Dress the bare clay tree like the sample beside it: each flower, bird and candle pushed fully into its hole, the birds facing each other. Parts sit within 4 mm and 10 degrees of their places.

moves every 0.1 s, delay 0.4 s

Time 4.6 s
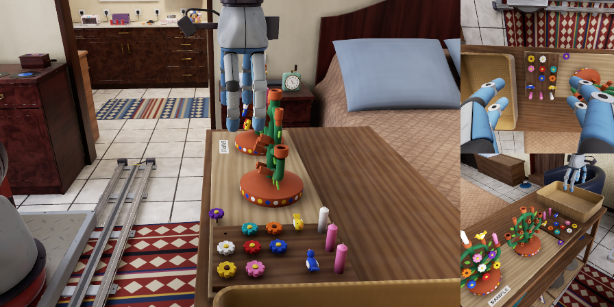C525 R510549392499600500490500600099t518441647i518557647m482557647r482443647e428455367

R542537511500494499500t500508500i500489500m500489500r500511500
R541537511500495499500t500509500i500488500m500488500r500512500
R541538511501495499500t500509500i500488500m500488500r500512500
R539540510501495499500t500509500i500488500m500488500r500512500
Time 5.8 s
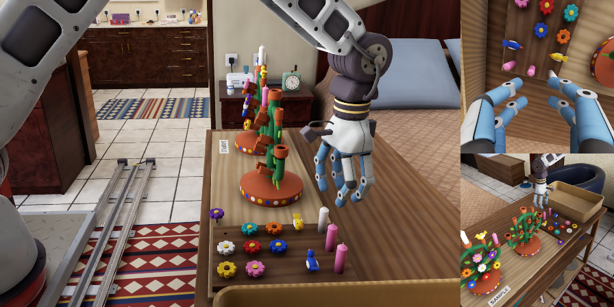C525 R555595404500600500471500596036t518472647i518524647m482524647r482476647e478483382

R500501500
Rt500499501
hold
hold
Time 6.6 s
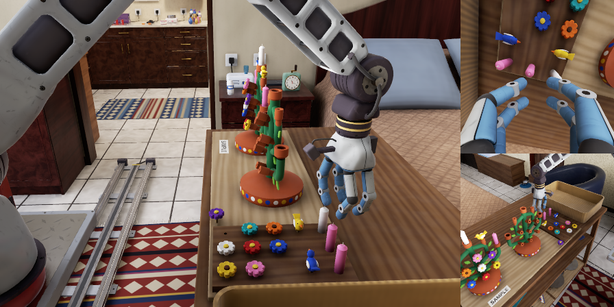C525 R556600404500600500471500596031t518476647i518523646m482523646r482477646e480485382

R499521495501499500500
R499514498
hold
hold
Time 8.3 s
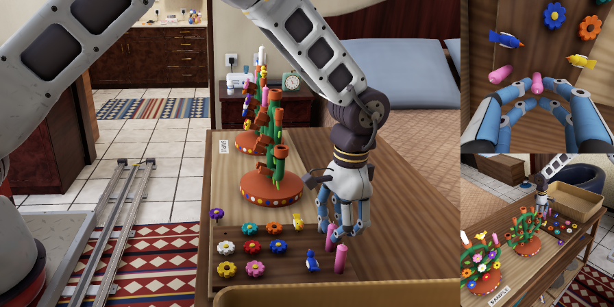C525 R555612400500600501470499595012t518486646i518514645m482506642r482494642e484489381

R500454522500493500500
R501454532499488500500
R501458541499485500500
R500462547500483500500
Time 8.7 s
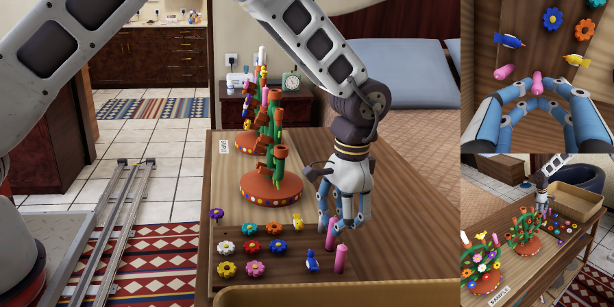C525 R555605401500600501470499595011t518487646i518514646m482506642r482494642e480485381

R499466549500483500500
R498469551500483500500
R497471553500483500500
R495473554500483501500
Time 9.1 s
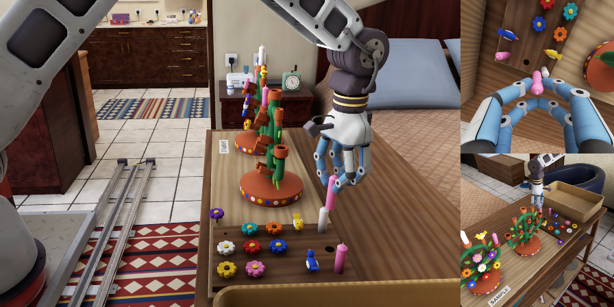C525 R555587414500600500454500589011t518487646i518514646m482506642r482494642e475482387

R493475554500483501500
R492477554500483500500
R490478555500483500500
R487481555500484500500
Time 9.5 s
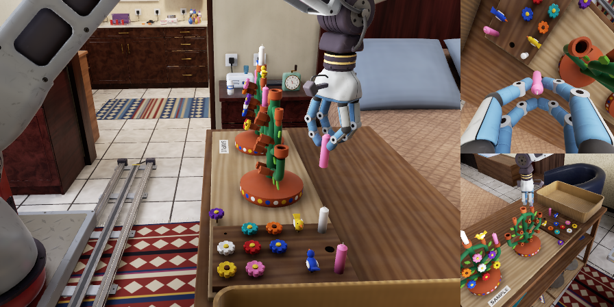C525 R554574435500600500434500575011t518487646i518514646m482506642r482494642e473484396

R484483555500484500500
R480485555500483500500
R477489554500483501500
R472492552500483501500
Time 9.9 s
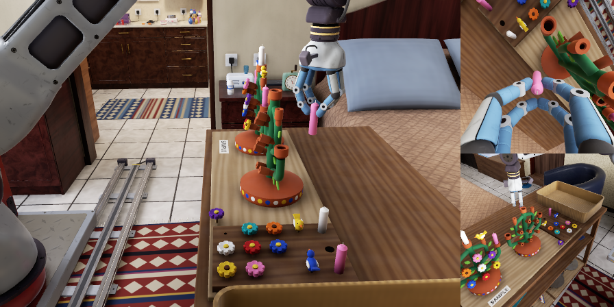C525 R550564457500600499418500557011t518487646i518514646m482506642r482494642e472490407

R469497548500485500500
R467503542500489500500
R472509529500494500500
R483513516501497500500
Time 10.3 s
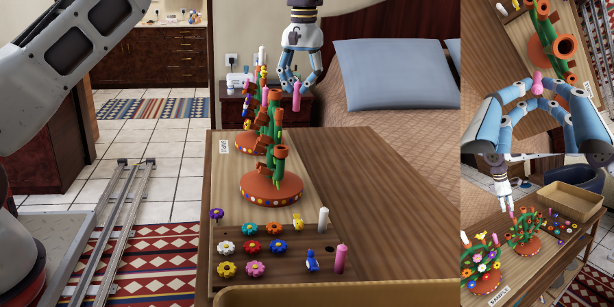C525 R542559479499600499407500536011t518487646i518514646m482506642r482494642e470498419

R492513506
R498511502
R499505500
hold
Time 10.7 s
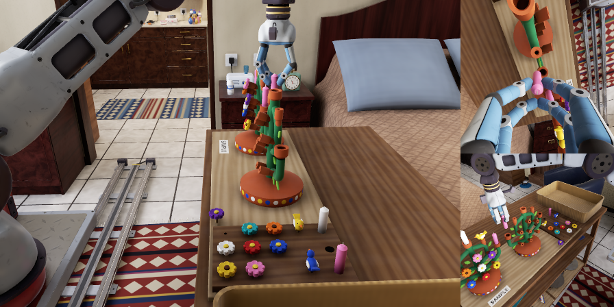C525 R530561494500600498403500523011t518487646i518514646m482506642r482494642e465499426

hold
hold
hold
R500502500
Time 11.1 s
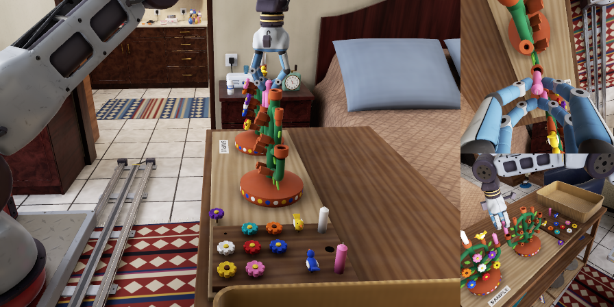C525 R529564495500600499403500523011t518487646i518514646m482506642r482494642e465499426

R500504499501500501500
R500505498502500501500
R500505497503500501500
R500506497503500500500
R500506497502500500500
R500505499
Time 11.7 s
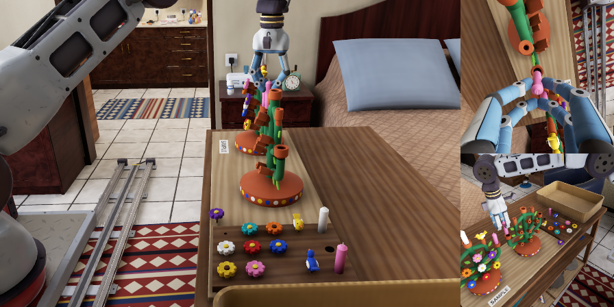C525 R529565495499600500403499523011t518487646i518514646m482506642r482494642e465498425

R500505500
R500506500
R500506499
R500506500
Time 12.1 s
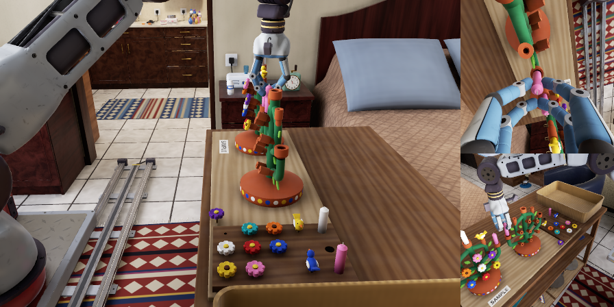C525 R529567494499600503403498523011t518487646i518514646m482506642r482494642e465496424

R500506500
R500505500
R500505500
R500504500
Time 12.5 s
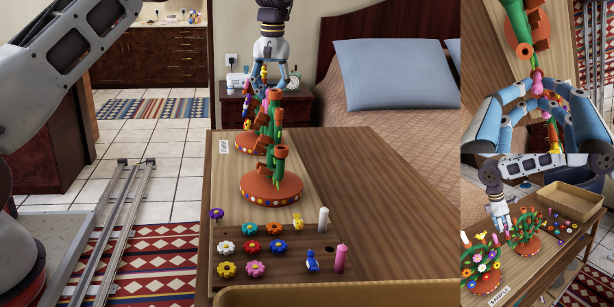C525 R529570494499600503403498523011t518487646i518514646m482506642r482494642e465496424

R500503500
hold
R500501500
hold
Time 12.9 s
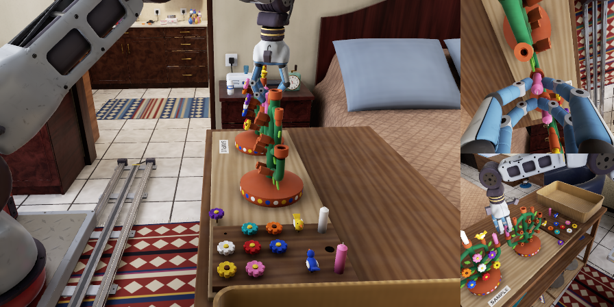C525 R529572494499600503403498523011t518487646i518514646m482506642r482494642e465497424

hold
Rt500508497i500489496m500495498r500505498
Rt500501500i500498500m500499500r500501500
Rt500499500i500501500m500501500r500499500
hold
Rt500499500i500501500m500501500r500499500
Rt500499500
Rt500496500i500504500m500504500r500496500
Rt500493500i500507500m500510502r500490502
